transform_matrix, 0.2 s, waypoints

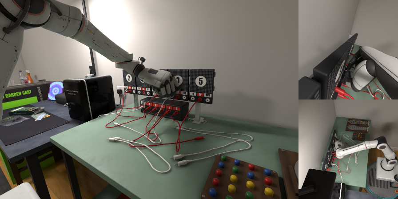R 742 -58 901, 39 -19 -90, 3 -97 22, 0, tips 24 52 155, 26 79 157, 10 64 90, -14 61 79, -32 59 72. Base. Camera 125 -385 1097, 77 58 -28, 59 -81 -6
matrix: 0.919 0.025 0.394 0.742 0.110 -0.975 -0.194 -0.058 0.379 0.221 -0.899 0.901; gripper: 0.000; thumb: 0.024 0.052 0.155; index: 0.026 0.079 0.157; middle: 0.010 0.064 0.090; ring: -0.014 0.061 0.079; little: -0.032 0.059 0.072
base: 0.000 0.000 0.000

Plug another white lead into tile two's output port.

matrix: 0.921 0.027 0.389 0.742 0.114 -0.972 -0.204 -0.057 0.373 0.232 -0.898 0.901; thumb: 0.024 0.050 0.155; index: 0.026 0.081 0.157; middle: 0.010 0.064 0.089; ring: -0.015 0.060 0.079; little: -0.031 0.059 0.073
